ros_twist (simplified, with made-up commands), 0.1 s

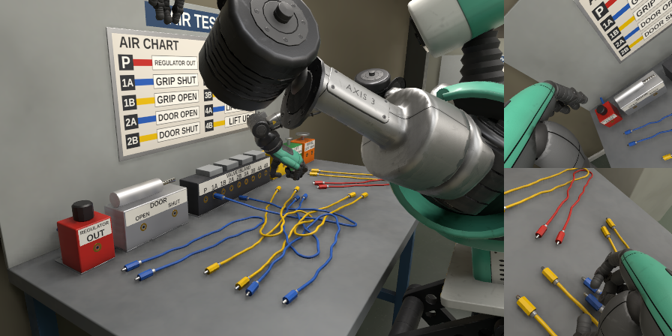R 557 -243 67, 25 -27 -93, -80 -60 -5, 20, tips 16 23 106, 17 72 107, 6 44 74, -10 40 66, -21 39 60. L 470 239 487, 0 0 -100, -100 0 0, 96, tips 15 12 123, 21 -106 124, 4 -106 125, -13 -107 122, -28 -104 102. Base. Camera 39 727 404, 54 -80 -27, -83 -56 0

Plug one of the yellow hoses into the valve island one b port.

right_twist: {linear: {x: -0.031, y: -0.163, z: -0.072}, angular: {x: -0.02, y: 0.09, z: -0.26}}
right_gripper: {position: 0.021}
right_thumb: {thumb_x: 0.000, thumb_y: 0.000, thumb_z: 0.000}
right_index: {index_x: 0.000, index_y: 0.000, index_z: 0.000}
right_middle: {middle_x: 0.000, middle_y: 0.000, middle_z: 0.000}
right_ring: {ring_x: 0.000, ring_y: 0.000, ring_z: 0.000}
right_little: {little_x: 0.000, little_y: 0.000, little_z: 0.000}
left_twist: {linear: {x: 0.000, y: 0.000, z: 0.000}, angular: {x: 0.00, y: 0.00, z: 0.00}}
left_gripper: {position: 0.096}
left_thumb: {thumb_x: 0.000, thumb_y: 0.000, thumb_z: 0.000}
left_index: {index_x: 0.000, index_y: 0.000, index_z: 0.000}
left_middle: {middle_x: 0.000, middle_y: 0.000, middle_z: 0.000}
left_ring: {ring_x: 0.000, ring_y: 0.000, ring_z: 0.000}
left_little: {little_x: 0.000, little_y: 0.000, little_z: 0.000}
cmd_vel: {linear: {x: 0.000, y: 0.000}, angular: {z: 0.00}}
